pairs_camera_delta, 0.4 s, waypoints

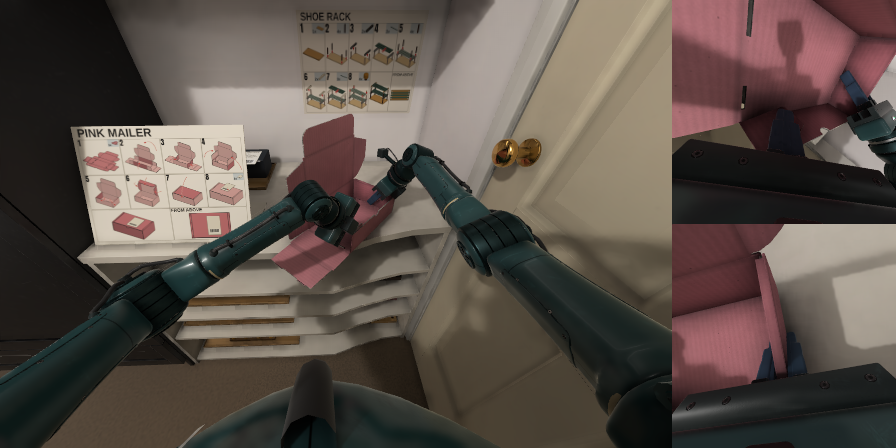R 122 -81 742, -42 42 80, 62 -51 59, 9. L 44 17 591, 43 28 86, 48 -88 5, 0. Base. Head -5 40. Camera 1196, 0 -77 -64

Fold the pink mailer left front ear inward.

R: position x=+0 y=+4 z=+3 rotation rx=+0.1 ry=+0.0 rz=+0.2 grip=-9 | L: position x=-61 y=+16 z=-22 rotation rx=+3.6 ry=-3.2 rz=-2.6 | base forward=+0 left=+0 turn_left=+0.0
